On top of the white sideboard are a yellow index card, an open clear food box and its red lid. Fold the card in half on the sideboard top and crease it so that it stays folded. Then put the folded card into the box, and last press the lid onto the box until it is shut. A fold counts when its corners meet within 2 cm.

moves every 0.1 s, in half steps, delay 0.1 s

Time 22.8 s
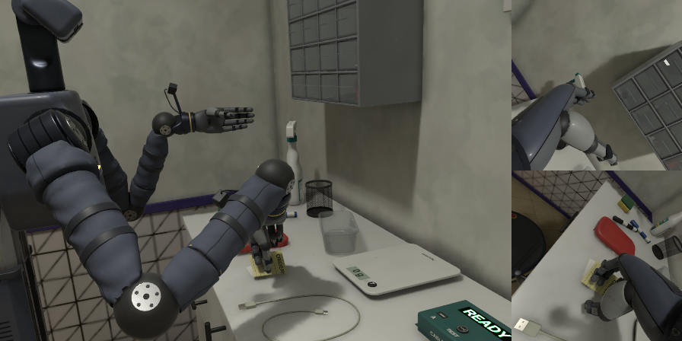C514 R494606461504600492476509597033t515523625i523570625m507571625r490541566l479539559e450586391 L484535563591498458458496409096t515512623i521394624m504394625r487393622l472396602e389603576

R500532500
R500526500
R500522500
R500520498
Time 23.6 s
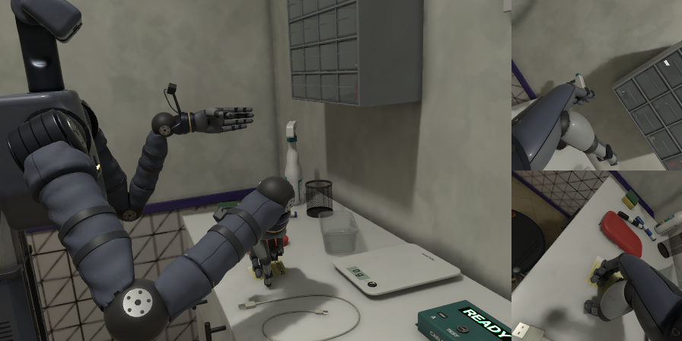C514 R494611461504600493476508597032t515523625i524569625m507571625r490541566l479539559e449587391 L484535563591498458458496409096t515512623i521394624m504394625r487393622l472396602e389603576

R500458500e515492507
R514466502i500500499m500499500
R529486507
R539498509i499499500
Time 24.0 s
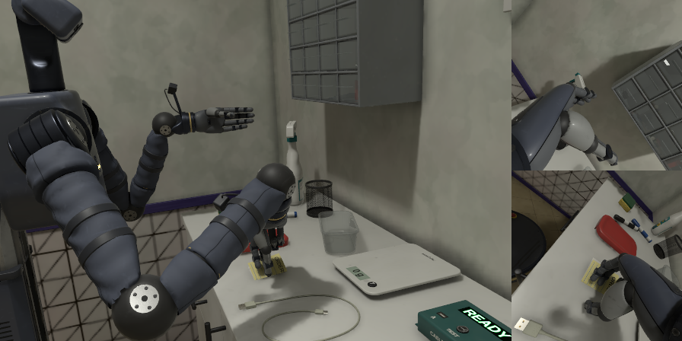C514 R496605461504600492476509597034t515523625i524572626m506571625r490541566l479539559e453585393 L484534563591498458458496409096t515512623i521394624m504394625r487393622l472396602e389603576

R539502509
R525510506i500499500
R508522503
R500528500
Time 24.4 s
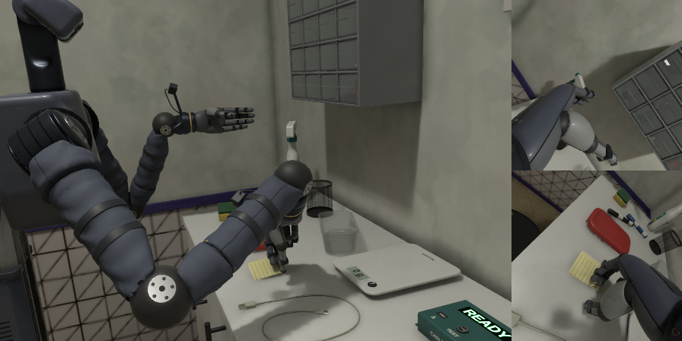C514 R503607463504600492476509597033t515523625i524571626m506571625r490541566l479539559e456585396 L484535563591498458458496409096t515512623i521394624m504394625r487393622l472396602e389603576

R500528498
R500526500
R500524500
R500520498m500501500
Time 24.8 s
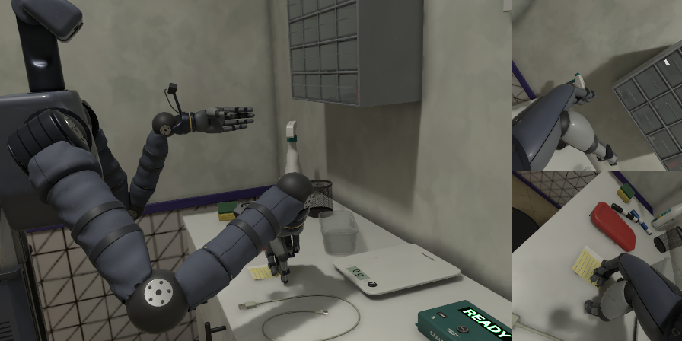C514 R503612463504600492476508597031t515523625i524569625m506569625r490541566l479539559e454586396 L484534563591498458458496409096t515512623i521394624m504394625r487393622l472396602e389603576

R501518496i500503501
R501506496m500503501
R501492496i500504502
R500474498i500504502m500503501
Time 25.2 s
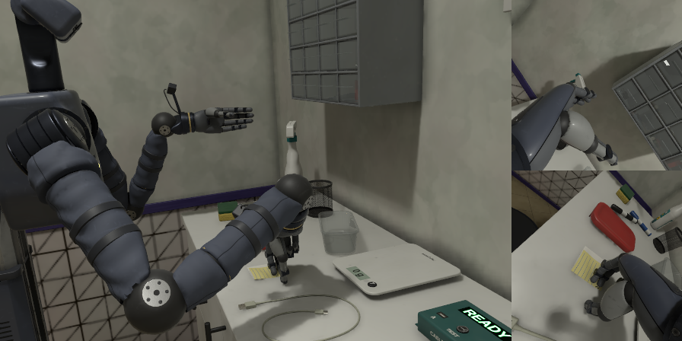C514 R503611463504600493476508597032t515523625i524569625m506570625r490541566l479539559e454586396 L484535563591498458458496409096t515512623i521394624m504394625r487393622l472396602e389603576

R500458500i500502501m500501500
R500466500i500499500m500499500
R500486500i500498499
hold
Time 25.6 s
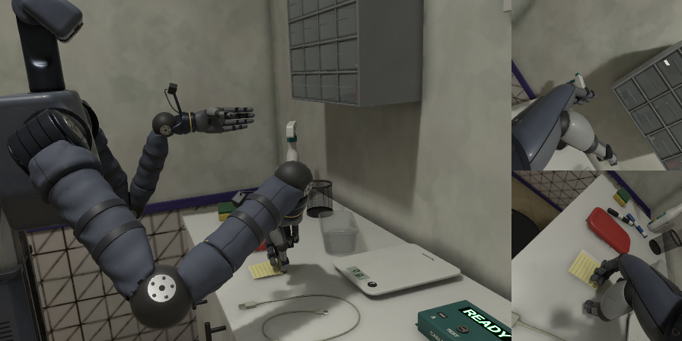C514 R503605463504600492476509597034t515523625i524572626m506571626r490541566l479539559e457584396 L484534563591498458458496409096t515512623i521394624m504394625r487393622l472396602e389603576

hold
R498496502500486500500t500498500i500502500m500502500
R495492505502472500500t500492500i500508500m500508500
R495492507502466502500e523486510
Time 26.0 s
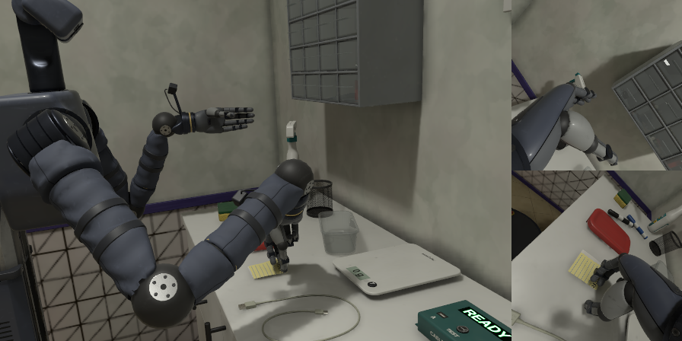C514 R503604463505600492469509595034t515522625i524571626m506572626r490541566l479539559e458583397 L484534563591498458458496409096t515512623i521394624m504394625r487393622l472396602e389603576

R495494507500466502500e526476503
R495494507500466502500e527470499
R495494505502466502500e526470501
R495496507502466502500e524472502
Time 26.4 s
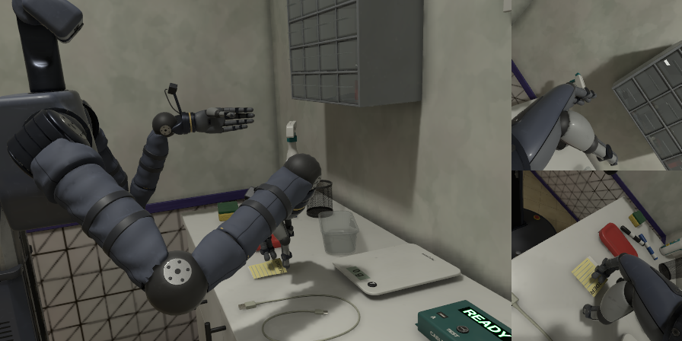C514 R502603465505600494445508583048t515515625i524578625m506579626r490541566l479539559e464577398 L484535563591498458458496409096t515512623i521394624m504394625r487393622l472396602e390603576

R495498507502468502500e524472504
R495500505502468502500e522472504
R495500505502466502500e521474508
R495502505502466502500e523476510
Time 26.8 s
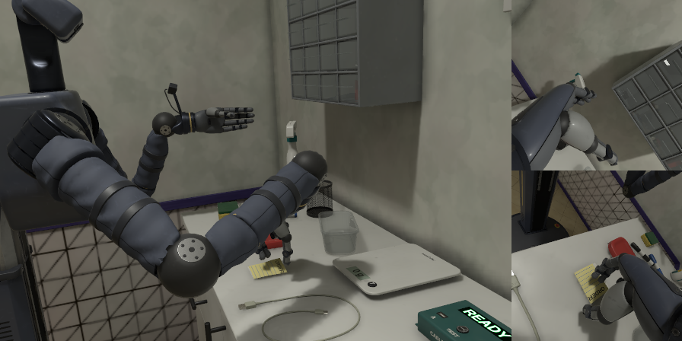C514 R500603466504600496425506566048t515515625i524578625m506579626r490541566l479539559e469571399 L484535563591498458458496409096t515512623i521394624m504394625r487393622l472396602e389603576

R495502507502466500500e523474510
R495502507500468500500e520476512
R495502507500468502500e520476514
R495504505502466502500e520476516
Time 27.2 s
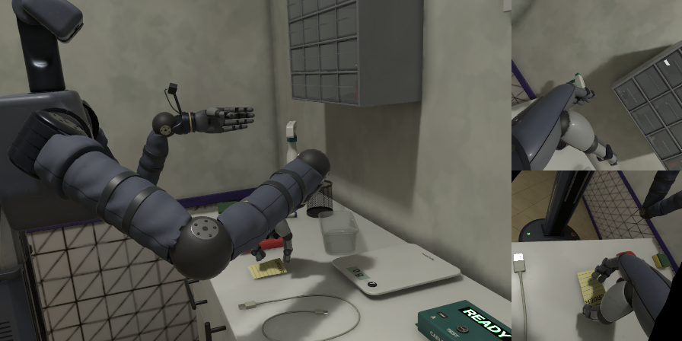C514 R499603468504600498411505545048t515515625i524578625m506579626r490541566l479539559e474566402 L484535563591498458458496409096t515512623i521394624m504394625r487393622l472396602e390603576

R495504505502466502500e518476515
R495504507502466502500e517478517
R495504507502466502500e519478520
R495504507500468502500e517476517
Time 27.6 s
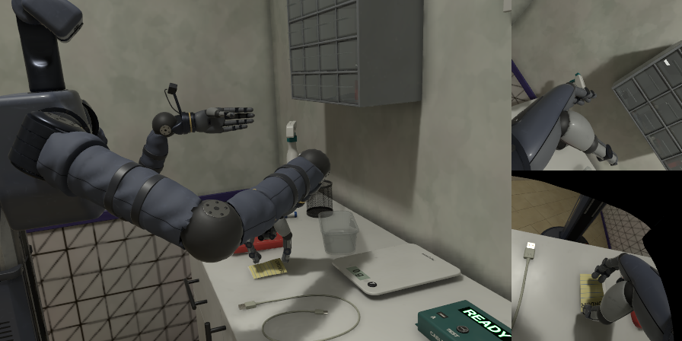C514 R498604469503600500402503520048t515515625i524578625m506579626r490541566l479539559e478561406 L484535563591498458458496409096t515512623i521394624m504394625r487393622l472396602e389603576

R495502505500468500500e517476517
R495502507502466502500e515476519
R495504507502466502500e515476521
R495504505500468500500e517472521
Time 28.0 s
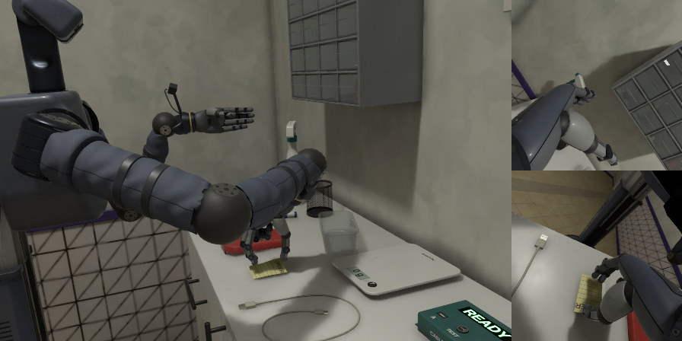C514 R497605471501600502400501494048t515515625i524578625m506579626r490541566l479539559e481555410 L484534563591498458458496409096t515512623i521394624m504394625r487393622l472396602e389603576

R495502505500470502500
R497500504502480502500e508488514
hold
R500500500
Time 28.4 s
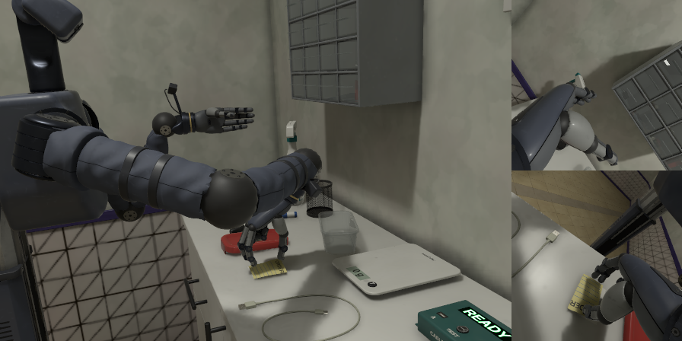C514 R496605472500600502403500476048t515515625i524578625m506579626r490541566l479539559e483552413 L484535563591498458458496409096t515512623i521394624m504394625r487393622l472396602e389603576

hold
R500502500
R500516500e502496500
R500530500e504492503
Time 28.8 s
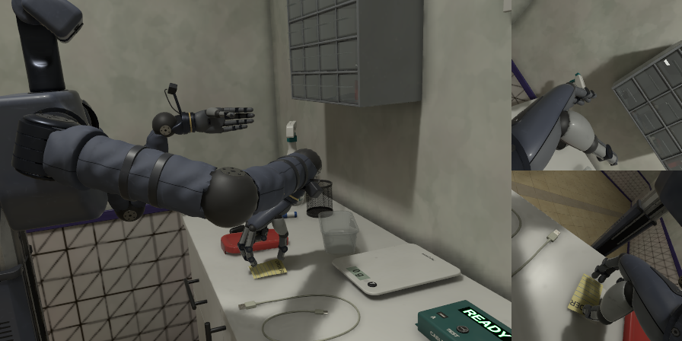C514 R496607472500600502403500476048t515515625i524578625m506579626r490541566l479539559e483552413 L484535563591498458458496409096t515512623i521394624m504394625r487393622l472396602e390603576

R500528500498502498500e502496502
R498522502
R498520500500500500500
R500518500
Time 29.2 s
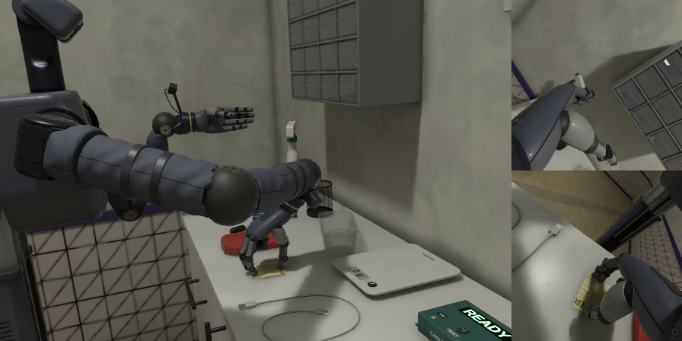C514 R496612472500600502403501477048t515515625i524578625m506578625r490541566l479539559e483552413 L484534563591498458458496409096t515512623i521394624m504394625r487393622l472396602e390603576

R500516500
Ri500501500m500501500
hold
hold
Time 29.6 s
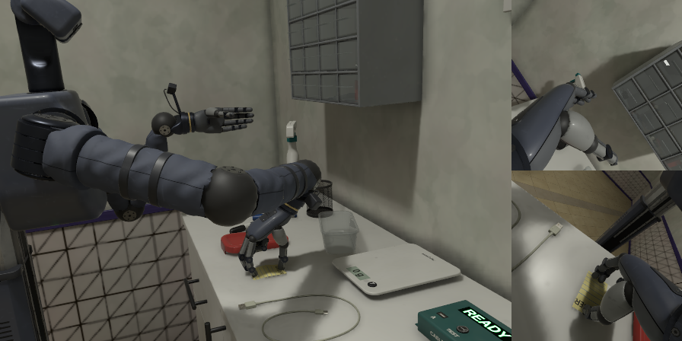C514 R496612472500600502403501477049t515515625i524578625m506578625r490541566l479539559e483552414 L484535563591498458458496409096t515512623i521394624m504394625r487393622l472396602e389603576

Rt500501500
Rt500507499i500498500m500498500
Rt501512499i499495500m500496500r500500497l500500498
Rt501516498i499493500m500494499l501500497
Rt501514498i499493500m500494499
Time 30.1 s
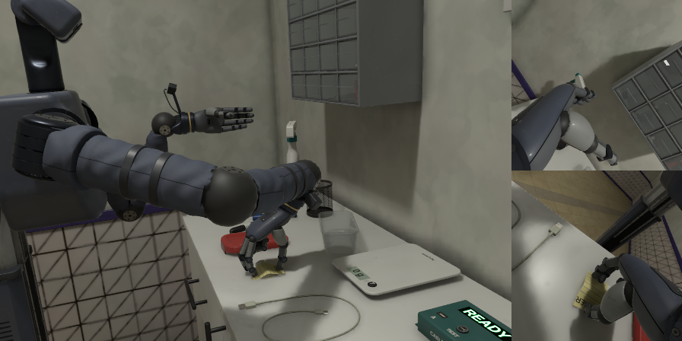C514 R496612472500600501403501477039t515523624i524577625m506575624r490541563l479539558e483552414 L484534563591497458458496409096t515512623i521394624m504394625r487393622l472396602e389603576

Rt500507499r500500497l501501497
Rt500501500i500494500m500498500
Rt500497501r500500497l500500498
Rt500496501i500495500m500499501r500501497l500500498
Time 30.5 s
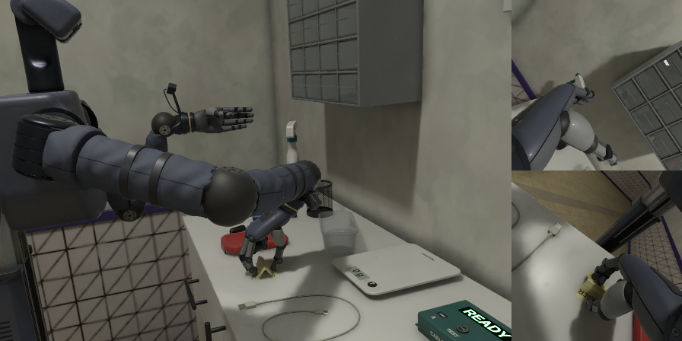C514 R495612472499600501403500477030t516529623i524576625m507572624r490541561l479540555e483552414 L484534563591497458458496409096t515512623i521394624m504394625r487393622l472396602e390603576

Rt500496501r499501499l500501499
Rt500496501i500496500r499501501l500501500
Rr500500502l500500502
R506516499r500499503
R506514499t499496501m500501501r500500502
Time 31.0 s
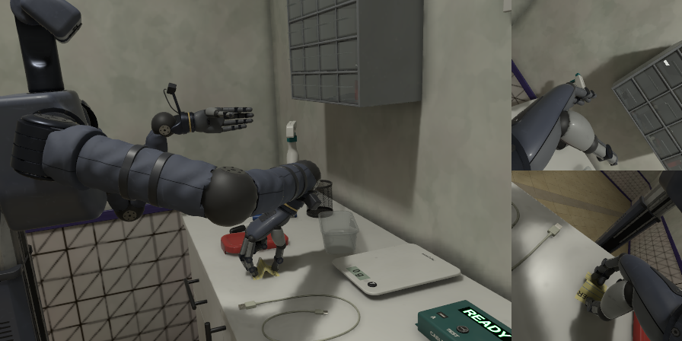C514 R495612472500600501403500477032t516527624i524575625m507572625r490541562l478540556e483552414 L483534563591497458458496409096t515512623i521394624m504394625r487393622l472396602e390603576

R504506499t499489501i500503501m500507501r500500502l500500502
R504492499t499478502i500514502m500518502r500500502
R502474500t500472500i500519500m500525500r500499503e505476495
R498460502500502498500t500478499i499519499r500499503l500500502e507462493
R498470502500514500500r500500502e502474488
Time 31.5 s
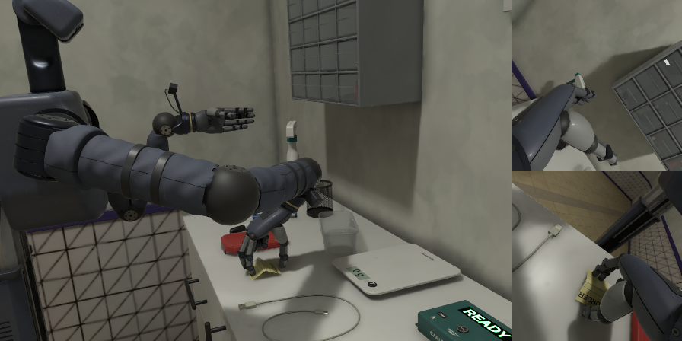C514 R496608472500600501403501477072t515504625i524590626m507592626r490540564l478540557e484548413 L484535563591498458458496409096t515512623i521394624m504394625r487393622l472396602e390603576

R498488502500528500500r500500501
R500498500500534500500t500498500i500502500l501499501
R500498500502534500500
R498498500502534500500
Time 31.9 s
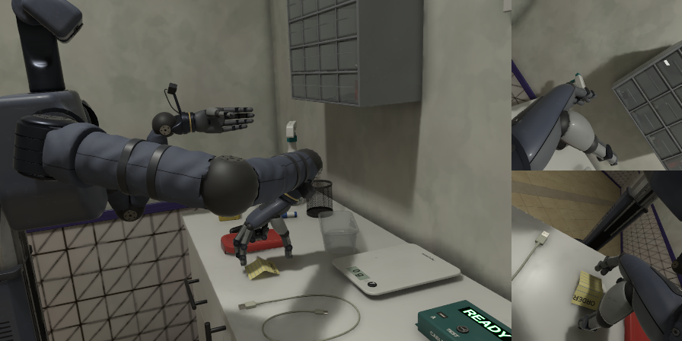C514 R496606472501600501400501498088t515495624i523598625m507598625r490540566l478539559e483547408 L484535563591498458458496409096t515512623i521394624m504394625r487393622l472396602e390603576

R498498502500534500500
R498498502500534500500
R498498502500532500500
R500498502500532500500
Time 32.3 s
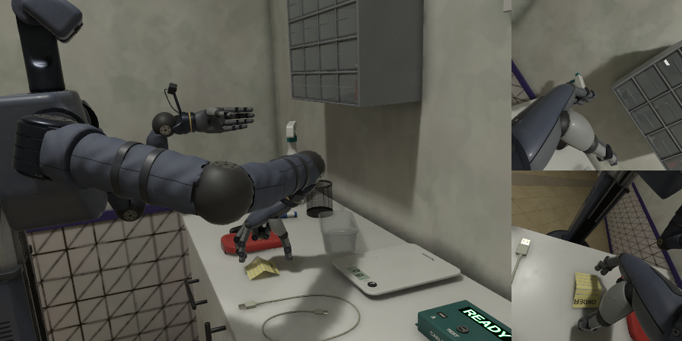C514 R495605472501600501403501524088t515495624i524598625m507598625r490540566l479539559e481548403 L484535563591498458458496409096t515512623i521394624m504394625r487393622l472396602e390603576

R498498502502534500500
R498500502502534500500
R498500502500534500500
R498498502500534500500
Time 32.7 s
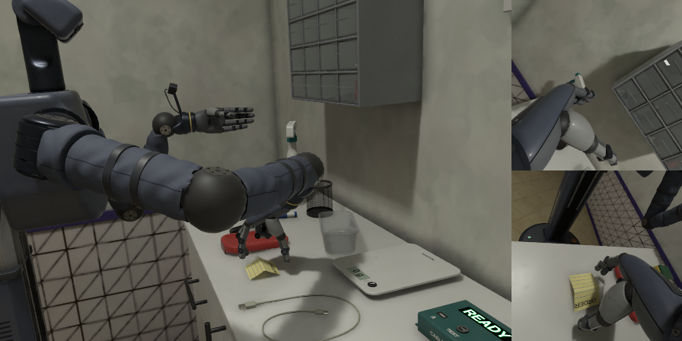C514 R495605473501600501412501548088t515495624i524598625m507598625r490540566l479539559e478549397 L484534563591498458458496409096t515512623i521394624m504394625r487393622l472396602e390603576

R498498502500534500500
R498498502500532500500
R498498502500532500500
R498498502502534500500
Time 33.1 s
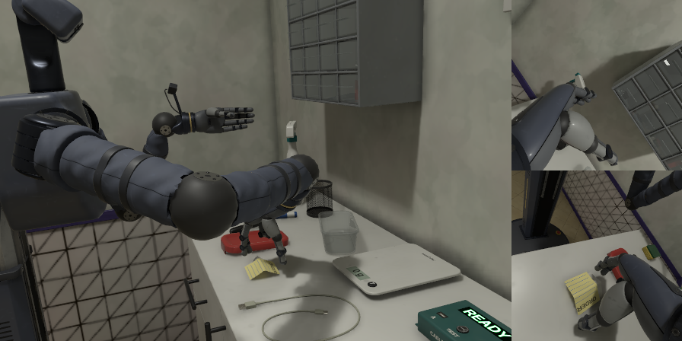C514 R494604473502600500427501569088t515495624i524598625m507598625r490540566l479539559e475549391 L484535563591498458458496409096t515512623i521394624m504394625r487393622l472396602e390603576

R498500502502534500500
R498498502500534500500
R498498502500534500500
R498498502500534500500e486488477
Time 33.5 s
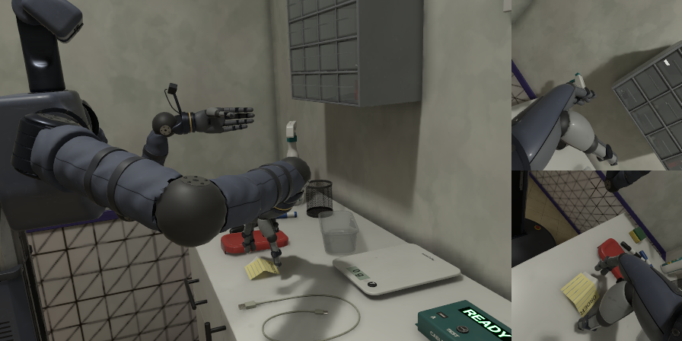C514 R494604474502600500448501585088t515495624i524598625m507598625r490540566l479539559e471548386 L484535563591498458458496409096t515512623i521394624m504394625r487393622l472396602e390603576

R498500502500532500500
R500498502500532500500
R500498502500532500500
R498500502502520500500
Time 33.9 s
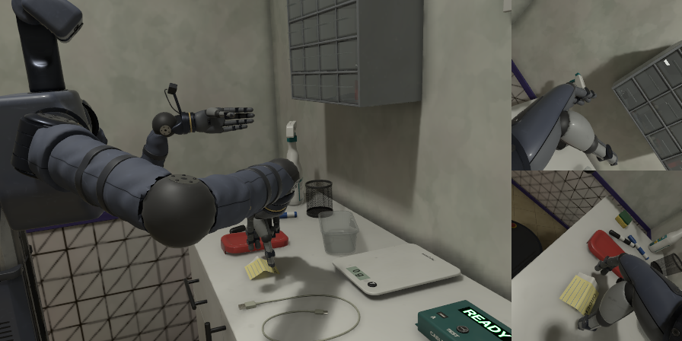C514 R494604474501600500471501596088t515495624i524598625m507598625r490540566l479539559e468546381 L484535563591498458458496409096t515512623i521394624m504394625r487393622l472396602e389603576

R498500500
hold
hold
R496516499498500498500
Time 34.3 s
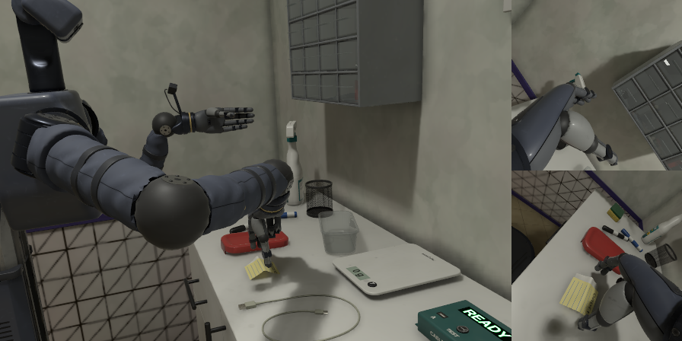C514 R494604474501600501477500597088t515495624i524598625m507598625r490540566l479539559e468546381 L484535563591498458458496409096t515512623i521394624m504394625r487393622l472396602e389603576

R494530499
R494530499
R498524500
R498522500
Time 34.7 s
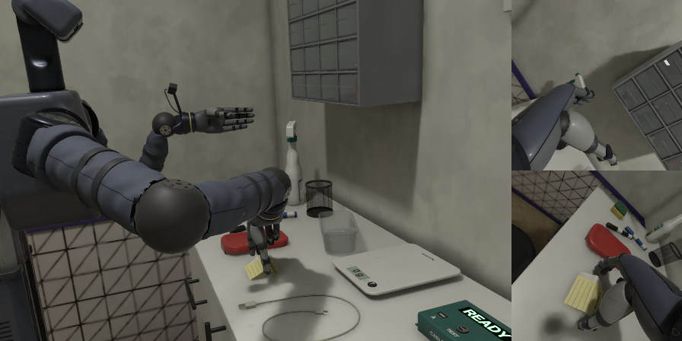C514 R493609474502600500477501597088t515495624i524598625m507598625r490540566l479539559e467548381 L484535563591498458458496409096t515512623i521394624m504394625r487393622l472396602e389603576

R498516500
R500508500
hold
hold
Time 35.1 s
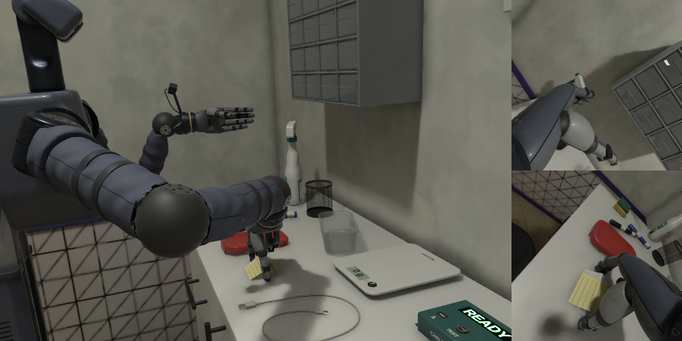C514 R493612474502600500477501597088t515495624i524598625m507598625r490540566l479539559e467549381 L484535563591498458458496409096t515512623i521394624m504394625r487393622l472396602e389603576

Rt500505500i500496500m500495500
Rt500512500i500488500m500489500
Rt500503500i500499500m500498500r500500499
Rt500502500i500499500m500499500l500500499
Rt500502500i500499500m500499500r500500498l500500498
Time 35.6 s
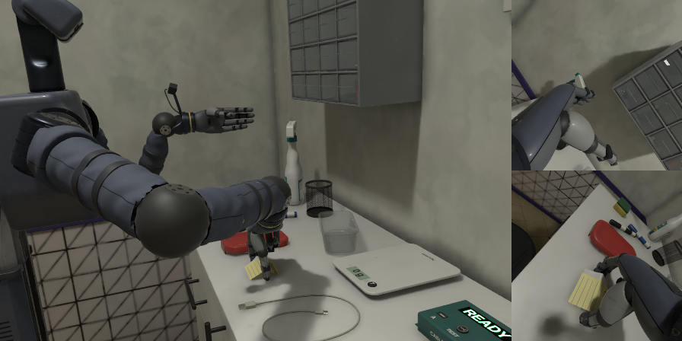C514 R493612474502600500477501597075t515502624i524592626m507592625r490540566l479539559e467549381 L484535563591498458458496409096t515512623i521394624m504394625r487393622l472396602e389603576

Ri500496500
hold
Rt500502500m500498500
Ri500499500r500501499
Rm500498500
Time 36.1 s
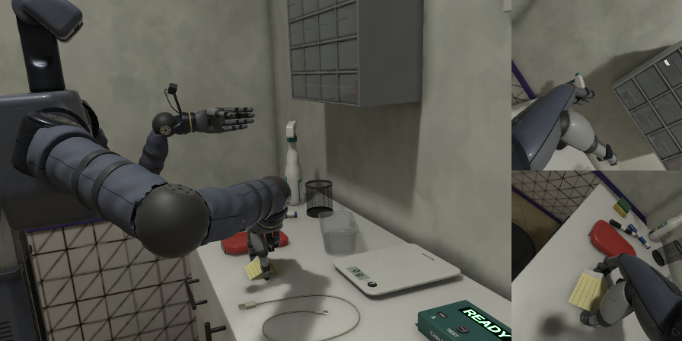C514 R493612474502600500477501597069t515506624i523590626m507588625r490541563l479539557e467549381 L484535563591498458458496409096t515512623i521394624m504394625r487393622l472396602e389603576

Rt500501500
Rt500502500i500499500
Ri500498500m500499500
hold
Rt500501500i500498500m500499500
Rt500502500m500499500
hold
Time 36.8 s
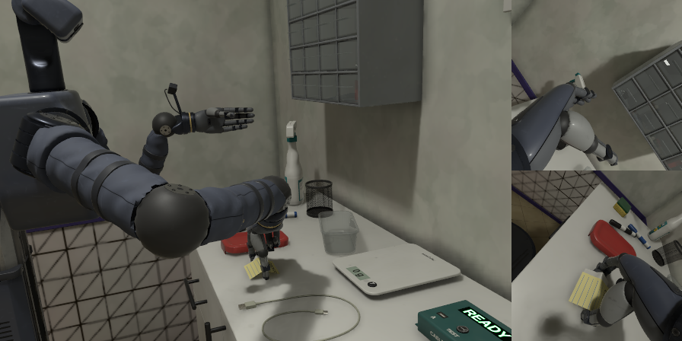C514 R493612474502600500477501597065t515507624i523588625m507587625r490541563l479539557e467549381 L484535563591498458458496409096t515512623i521394624m504394625r487393622l472396602e389603576

Ri500498500m500498500
hold
hold
hold
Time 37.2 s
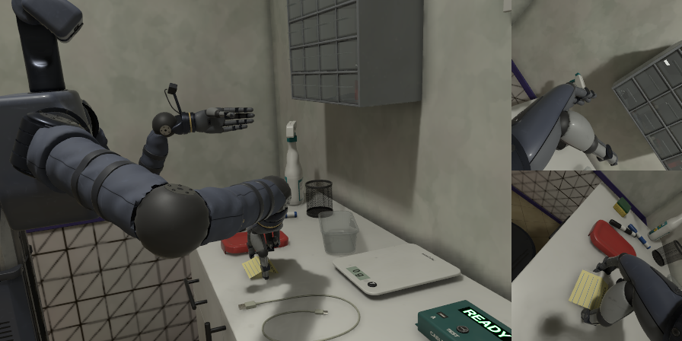C514 R492612474502600500477500597063t515508624i523587625m507585625r490541563l479539557e467549381 L484535563591498458458496409096t515512623i521394624m504394625r487393622l472396602e389603576

R500496500r500500501
R500490500l500500501
R500482500i500499500
R500476500
R500468500
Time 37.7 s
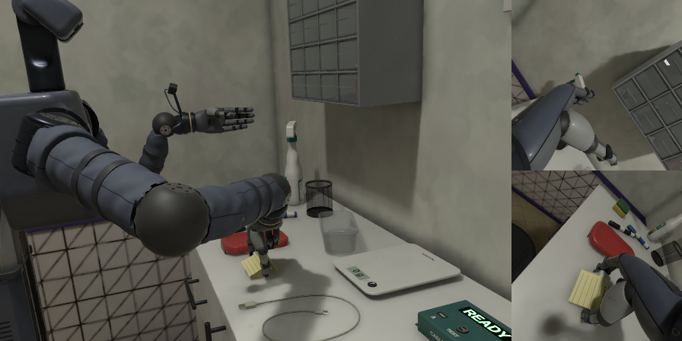C514 R492609474502600500477501597062t515509624i523587625m507585625r490541564l479539558e467548381 L484535563591498458458496409096t515512623i521394624m504394625r487393622l472396602e389603576

R500466500
R500478500
hold
hold
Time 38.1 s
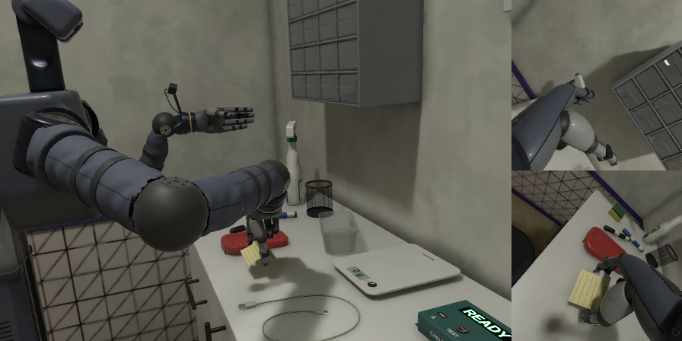C514 R492604474502600500477501597062t515509624i523586625m507585625r490541564l478539558e467546380 L484535563591498458458496409096t515512623i521394624m504394625r487393622l472396602e389603576

Rr500500501
R500502500
R500514500e504496503
R500526500e503502505
R500528500
